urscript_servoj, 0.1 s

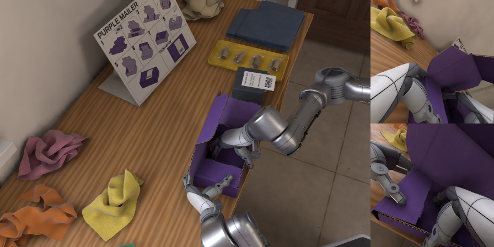R joints 63 26 -61 104 41 -97 80, 641 12 807, -14 0 -99, 99 -2 -14, 104, tips 9 -7 133, 25 113 135, 7 116 135, -11 113 132. L joints 23 18 -5 106 63 -60 67, 678 100 843, 0 -99 -13, -96 -3 27, 101, tips 9 9 132, 25 -103 137, 7 -112 135, -11 -113 131. Torso joints 585. Base. Camera 460 696 1832, 29 -57 -77, -90 -44 -1
servoj([1.1065, 0.4518, -1.0664, 1.8074, 0.7098, -1.6872, 1.3951]) # right
rq_move(0) # right
set_thumb([0.009, -0.007, 0.133]) # right
set_index([0.025, 0.113, 0.135]) # right
set_middle([0.007, 0.116, 0.135]) # right
set_ring([-0.011, 0.113, 0.132]) # right
servoj([0.3995, 0.3191, -0.0941, 1.8550, 1.1004, -1.0390, 1.1670]) # left
rq_move(7) # left
set_thumb([0.009, 0.009, 0.132]) # left
set_index([0.025, -0.103, 0.137]) # left
set_middle([0.007, -0.112, 0.135]) # left
set_ring([-0.011, -0.113, 0.131]) # left
set_torso([0.585])
set_base([0.000, 0.000, 0.0000])

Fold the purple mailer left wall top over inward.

servoj([1.1076, 0.4498, -1.0552, 1.7966, 0.7424, -1.6936, 1.3859]) # right
rq_move(1) # right
set_thumb([0.009, -0.006, 0.133]) # right
set_middle([0.007, 0.120, 0.135]) # right
set_ring([-0.011, 0.114, 0.132]) # right
servoj([0.3765, 0.3007, -0.1055, 1.8497, 1.0823, -0.9938, 1.0983]) # left
rq_move(44) # left
set_thumb([0.010, 0.006, 0.133]) # left
set_index([0.024, -0.098, 0.138]) # left
set_torso([0.584])
